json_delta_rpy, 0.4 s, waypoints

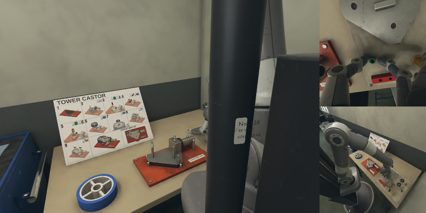R 460 -54 23, 0 0 -100, 14 -99 0, 27, tips 0 -26 175, 30 125 157, 0 24 178, -30 125 157. Base. Camera -244 256 435, 95 -7 -31, -9 -99 -6

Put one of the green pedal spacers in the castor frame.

{"arm": {"position": {"x": 0.1, "y": 0.0, "z": -1.1}, "rotation": {"roll": -0.1, "pitch": 0.0, "yaw": 0.0}, "grip": 0.09, "thumb": {"thumb_x": 0.0, "thumb_y": 6.3, "thumb_z": 0.7}, "index": {"index_x": 0.0, "index_y": 0.1, "index_z": -0.1}, "middle": {"middle_x": 0.0, "middle_y": -8.1, "middle_z": 0.4}, "ring": {"ring_x": 0.0, "ring_y": 0.1, "ring_z": -0.1}}, "base": {"forward": 0.1, "left": 0.0, "turn_left": 0.0}}
